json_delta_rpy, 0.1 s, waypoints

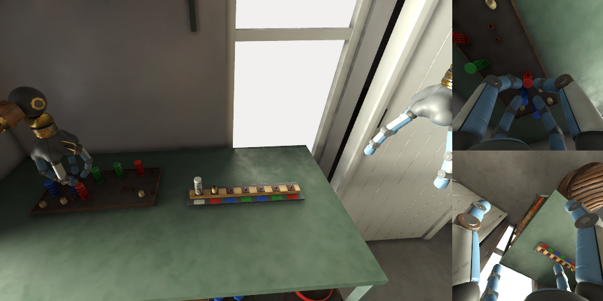R 628 -440 313, 0 0 -100, 0 100 0, 195, tips 0 -110 179, 109 0 179, 0 109 179, -109 0 179. L 624 605 128, 0 -1 -100, -88 -48 0, 40, tips 0 30 179, 29 0 179, 0 -30 178, -30 0 179. Base. Camera 122 9 668, 79 8 -61, 10 -99 0

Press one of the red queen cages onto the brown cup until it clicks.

{"right": {"position": {"x": -0.1, "y": -0.9, "z": -0.2}, "rotation": {"roll": 0.0, "pitch": -0.1, "yaw": 0.0}, "ring": {"ring_x": 0.1, "ring_y": 0.0, "ring_z": 0.0}}, "left": {"position": {"x": 0.1, "y": 0.1, "z": -1.5}, "grip": 0.21, "thumb": {"thumb_x": 0.0, "thumb_y": 0.1, "thumb_z": 0.0}, "index": {"index_x": 0.1, "index_y": 0.0, "index_z": 0.0}, "middle": {"middle_x": 0.1, "middle_y": -0.1, "middle_z": 0.0}, "ring": {"ring_x": -0.1, "ring_y": 0.0, "ring_z": 0.0}}, "base": {"forward": -0.6, "left": 0.4, "turn_left": 0.0}}
